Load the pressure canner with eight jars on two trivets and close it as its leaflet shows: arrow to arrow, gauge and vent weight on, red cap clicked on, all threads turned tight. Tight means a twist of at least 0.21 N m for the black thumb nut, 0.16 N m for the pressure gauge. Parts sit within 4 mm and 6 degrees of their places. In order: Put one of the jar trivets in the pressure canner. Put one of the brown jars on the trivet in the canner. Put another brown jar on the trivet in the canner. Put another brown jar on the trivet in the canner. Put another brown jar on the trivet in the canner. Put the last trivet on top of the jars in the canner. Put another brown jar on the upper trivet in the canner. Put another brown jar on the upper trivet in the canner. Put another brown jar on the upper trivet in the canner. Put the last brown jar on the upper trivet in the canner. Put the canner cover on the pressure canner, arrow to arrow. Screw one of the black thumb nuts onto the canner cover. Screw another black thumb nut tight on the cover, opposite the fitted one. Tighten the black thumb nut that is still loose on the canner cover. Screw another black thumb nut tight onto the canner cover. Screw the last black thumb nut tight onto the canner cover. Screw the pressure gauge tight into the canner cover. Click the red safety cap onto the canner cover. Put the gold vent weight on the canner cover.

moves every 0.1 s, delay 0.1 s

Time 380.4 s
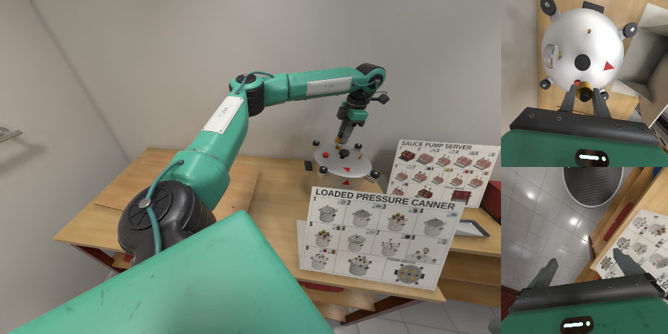C541 R591577246500600500445500584110e633535165 L597587395499600500492500400032e506540377 E557541

L540519499
L526528499
L511526501500500499500
L502518501
L498508500
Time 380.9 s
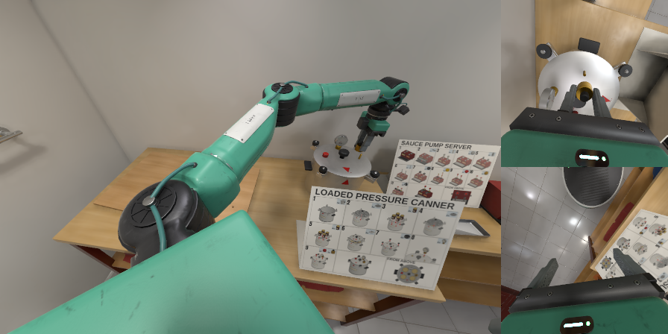C541 R591577246500600500445500584110e633535165 L610597395500600500492500400032e519545371 E557541

L498502499
hold
hold
hold
hold
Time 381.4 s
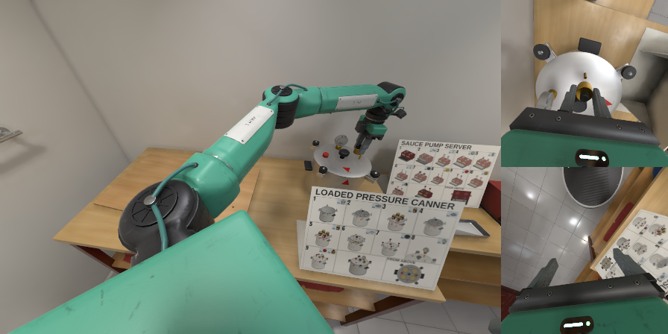C541 R591577246500600500445500584110e633535165 L610599395500600500491500400032e519545372 E557541

L498498500
L497498500
hold
hold
hold
L505499498
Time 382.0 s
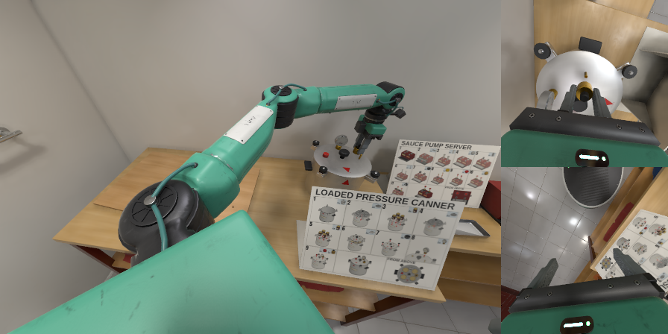C541 R591577246500600500445500584110e633535165 L609599395500600500491500400032e519545372 E557541

L510500498
L512502498
L511504498
L507506498
L501506499
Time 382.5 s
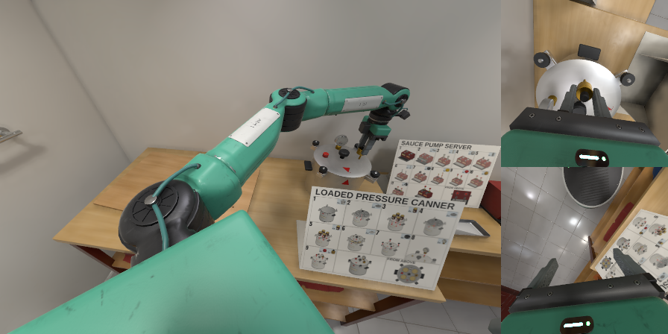C541 R591577246500600500445500584110e633535165 L615601395500600500491500400032e525547368 E557541

hold
hold
L499498499
hold
hold
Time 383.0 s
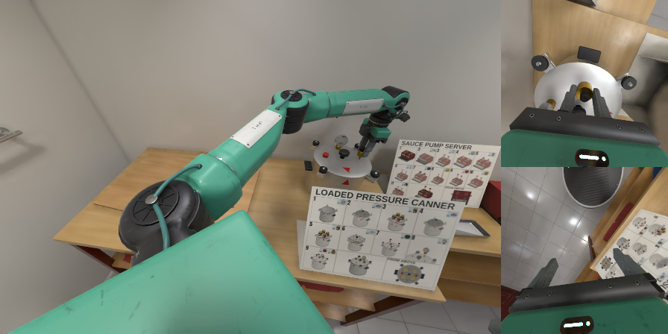C541 R591577246500600500445500584110e633535165 L615602395500600500491500400032e525547368 E557541

hold
L498502499
L498505499
L499507499
L499506499500500500521
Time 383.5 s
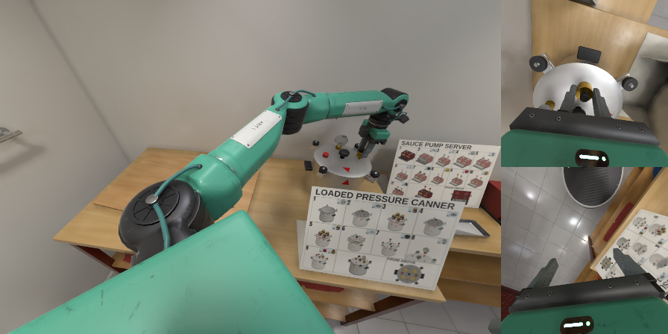C541 R591577246500600500445500584110e633535165 L615605395500600500491500400032e525549368 E557541

L499504499
hold
hold
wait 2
L499494499
L498488499
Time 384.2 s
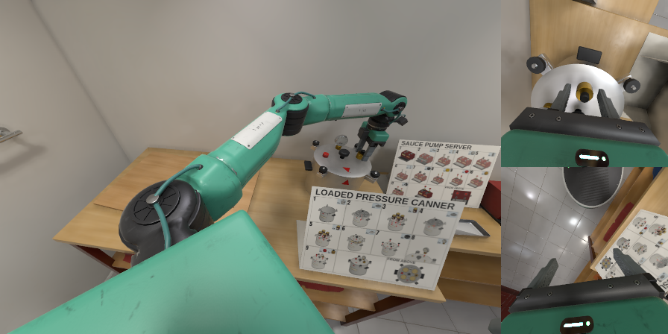C541 R591577246500600500445500584110e633535165 L615606395500600500491500400053e525549368 E557541

L498477499
L497467498
L493458494
L486456489
L476460483
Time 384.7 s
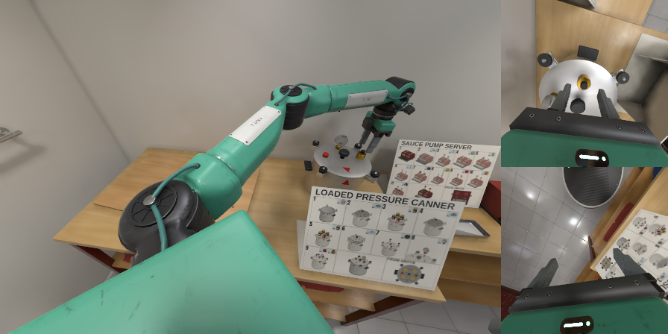C541 R591577246500600500445500584110e633535165 L613591393500600500491500400053e522541369 E557541

L468467478
L463476474
L461481472
L465485474
L471487478
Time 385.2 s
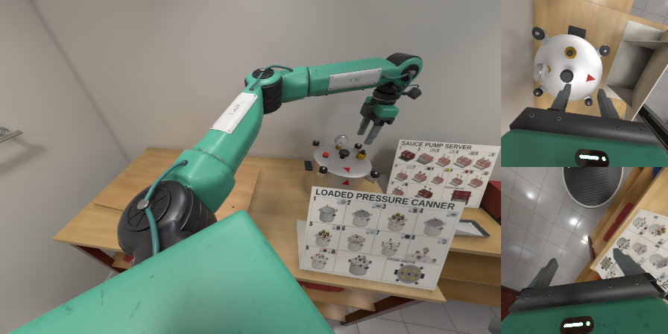C541 R591577246500600500445500584110e633535165 L597577381501600501491501400053e503535377 E557541

L479491484
L487494490e491496502
L494497495
L498499497
hold
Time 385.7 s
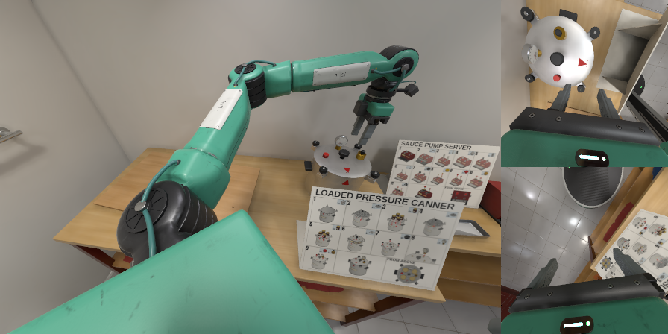C541 R592578246500600500445500584110e634536165 L589574375500600500492500400053e497533379 E557541

hold
hold
hold
hold
hold
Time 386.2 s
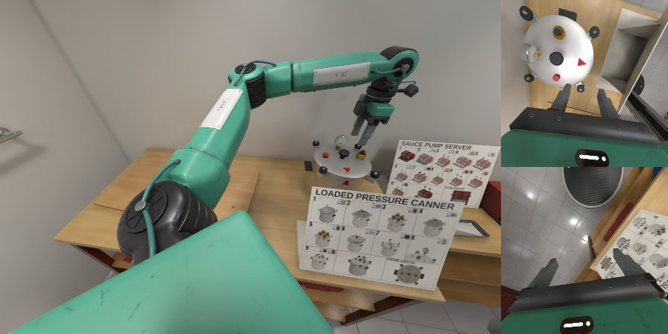C541 R591578246500600500445500584110e633535165 L589574375500600500492500400053e497533379 E557541

hold
hold
hold
hold
hold
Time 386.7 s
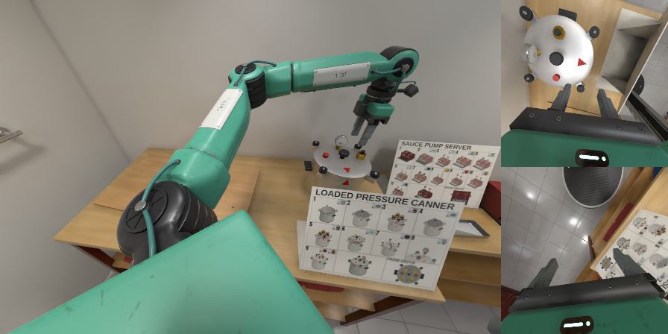C541 R591578246500600500445500584110e633535165 L589574375500600500492500400053e497533379 E557541

done
